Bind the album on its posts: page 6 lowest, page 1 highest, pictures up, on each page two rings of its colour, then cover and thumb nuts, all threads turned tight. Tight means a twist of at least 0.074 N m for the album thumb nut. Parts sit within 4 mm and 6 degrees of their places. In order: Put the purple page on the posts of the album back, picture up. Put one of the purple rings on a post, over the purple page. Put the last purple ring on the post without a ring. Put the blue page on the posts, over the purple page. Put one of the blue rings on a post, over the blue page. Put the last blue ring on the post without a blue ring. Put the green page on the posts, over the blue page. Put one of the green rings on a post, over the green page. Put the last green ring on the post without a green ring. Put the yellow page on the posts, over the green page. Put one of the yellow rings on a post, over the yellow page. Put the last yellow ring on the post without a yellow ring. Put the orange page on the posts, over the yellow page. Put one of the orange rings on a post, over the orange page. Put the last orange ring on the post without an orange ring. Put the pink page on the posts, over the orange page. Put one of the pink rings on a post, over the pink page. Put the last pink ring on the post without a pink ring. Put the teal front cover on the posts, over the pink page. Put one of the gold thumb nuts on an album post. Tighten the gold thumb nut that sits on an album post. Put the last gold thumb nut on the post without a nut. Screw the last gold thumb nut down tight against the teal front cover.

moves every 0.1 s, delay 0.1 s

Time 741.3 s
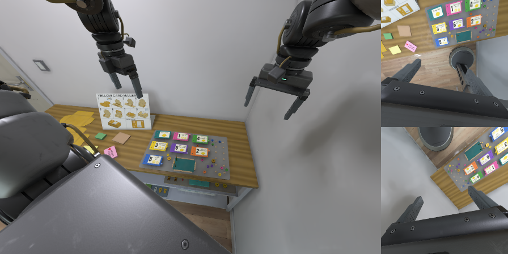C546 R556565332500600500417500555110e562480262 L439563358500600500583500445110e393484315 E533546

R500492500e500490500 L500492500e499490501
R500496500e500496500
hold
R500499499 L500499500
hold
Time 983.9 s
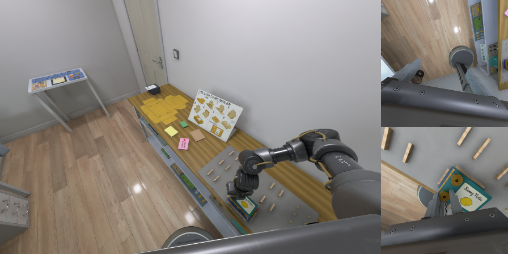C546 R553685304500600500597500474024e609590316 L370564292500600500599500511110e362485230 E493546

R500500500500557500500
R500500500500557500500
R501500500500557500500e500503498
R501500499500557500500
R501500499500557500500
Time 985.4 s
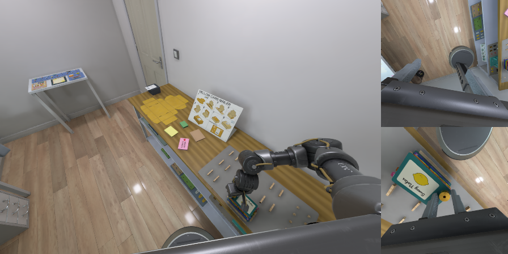C546 R553685304500600500401500490031e610596311 L370564292500600500599500511110e362485230 E493546

R500499500500496500500
R500499500500477500500
R500500499500456500500
R500500499500445500500
R500500500500442500500e499495504
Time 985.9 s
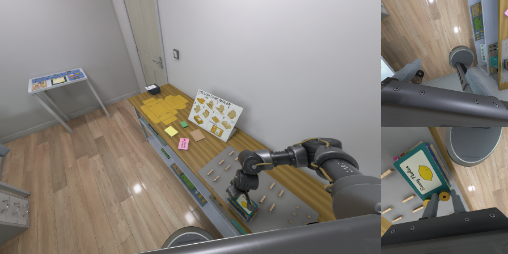C546 R553685303500600500419500442031e610595311 L370564292500600500599500511110e362485230 E493546

R500500500500442500500
R500500500500443500500
R500500500500443500500
R500500500500443500500e498494505
R500500500500443500500
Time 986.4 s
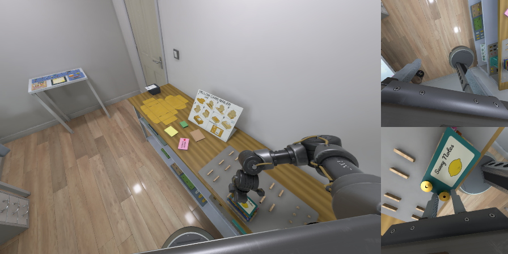C546 R553685303500600500510500400031e610593313 L370565292500600500599500511110e362485230 E493546

R500500500500443500500
R500500500500443500500
R501500500500443500500
R501500500500443500500e497495505
R500500500500442500500
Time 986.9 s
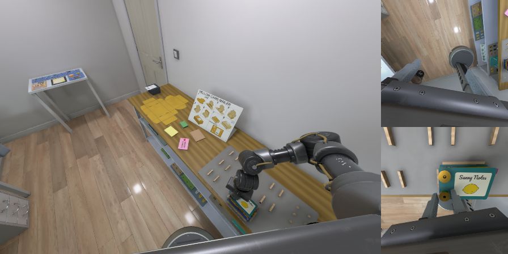C546 R554685303500600500590500457031e609591315 L370564292500600500599500511110e362485230 E493546

R499499500500442500500
R500499500500443500500
R500500500500443500500e497495504
R500500500500443500500
R500500500500443500500
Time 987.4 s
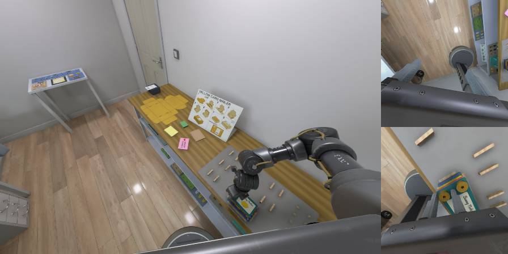C546 R553685304500600500583500556031e607588317 L370564292500600500599500511110e362485230 E493546

R501500500500442500500
R500500500500442500500e497494505
R500500500500444500500
R500500500500443500500
R500500500500443500500
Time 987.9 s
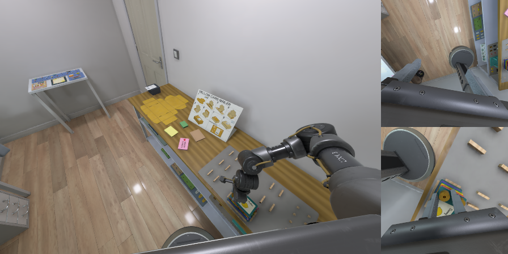C546 R554685304500600500494500600031e606586319 L370564292500600500599500511110e362485230 E493546

R500500500500443500500e497494505
R500500499499443500500
R500499500499443500500
R500499500500446500500
R500500500500466500500
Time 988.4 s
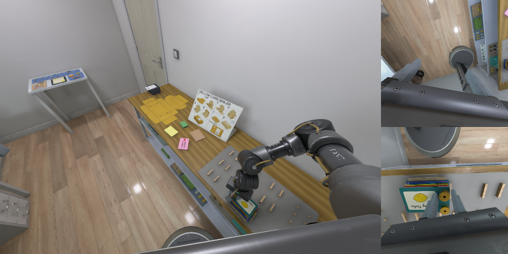C546 R554685304500600500412500547031e604584321 L370564292500600500599500511110e362485230 E493546

R500500499500487500500
R500500500
R500500500500500500490
hold
hold
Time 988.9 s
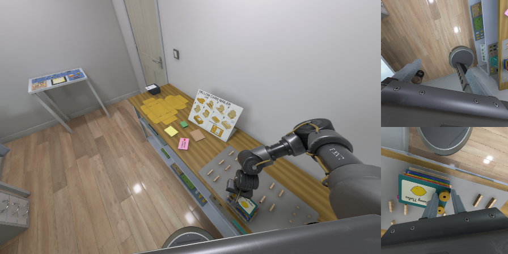C546 R553685304500600500407500536023e604583321 L370564292500600500599500511110e362485230 E493546

hold
hold
hold
R500500500500523500500
R500500500500547500500e503502498
R500500500500557500500
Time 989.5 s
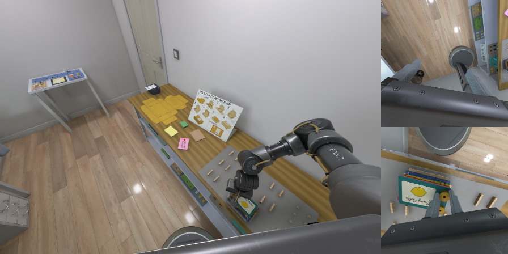C546 R553685304500600500417500556023e604584321 L370564292500600500599500511110e362485230 E493546

R500500500500557500500
R500500500500557500500
R500500500500558500500e504503497
R500500500500557500500
R500500500500557500500
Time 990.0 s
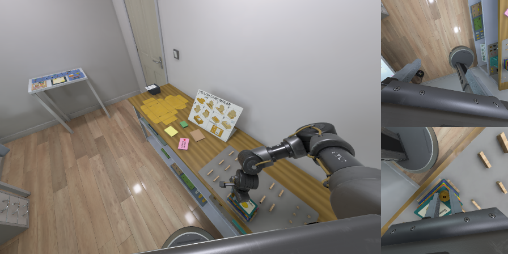C546 R553685304500600500506500600023e606586319 L370564292500600500599500511110e362485230 E493546

R500500500500557500500
R500500500500557500500
R500500499500557500500e502503497
R500500499500557500500
R500500500500557500500
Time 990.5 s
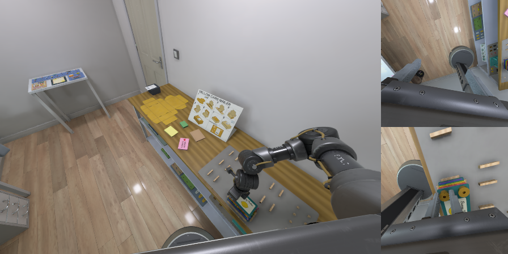C546 R553685303500600500589500546023e608589317 L370564292500600500599500511110e362485230 E493546

R500500500500557500500
R500500500500558500500e501503498
R500500500500557500500
R500500500500558500500
R500500500500558500500
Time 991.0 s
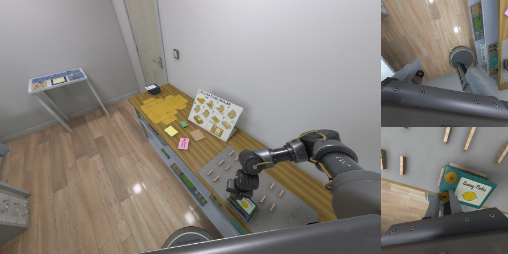C546 R553685304500600500585500448023e609591315 L370564292500600500599500511110e362485230 E493546

R500500500500558500500
R500500500500556500500e500502498
R500500500500557500500
R500500500500557500500
R500500500500557500500
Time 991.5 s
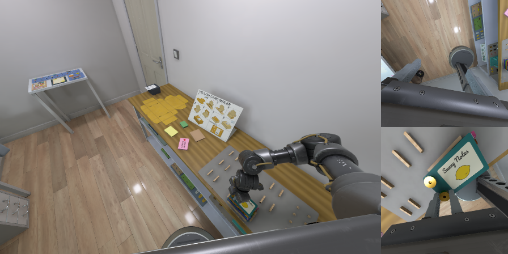C546 R553685304500600500498500400023e610593313 L370564292500600500599500511110e362485230 E493546

R500500500500557500500
R500500500500558500500e501502498
R500500500500558500500
R500500500500557500500
R500500499500553500508
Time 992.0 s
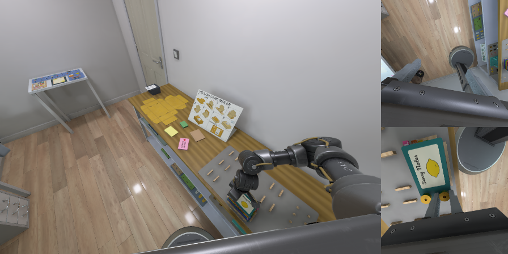C546 R553686304500600500413500451023e610595311 L370565292500600500599500511110e362486230 E493546

R500500499500534500500
R500500500500513500500
R500500500
R500500500500496500500
R500500500500477500500e500496504
